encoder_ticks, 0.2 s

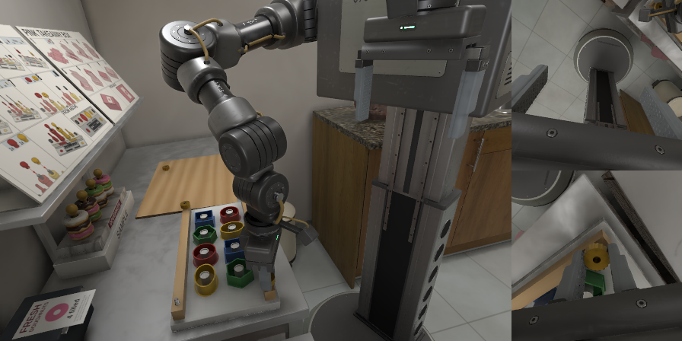R joints 84 -2 -123 90 -57 -6 -126, 444 -24 69, 0 0 -100, 78 63 0, 27. L joints 139 17 -115 143 -48 22 -146, 321 138 396, 0 0 -100, 0 -100 0, 110. Torso joints 894. Base. Camera 681 302 506, -52 -73 -44, -79 61 -8
3003,2021,649,3075,1394,1976,613,27,3631,2242,738,3680,1507,2294,388,110,894,0,0,2048

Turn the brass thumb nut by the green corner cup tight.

2982,2034,686,3071,1358,1957,802,22,3632,2241,739,3681,1507,2294,390,110,894,0,0,2048
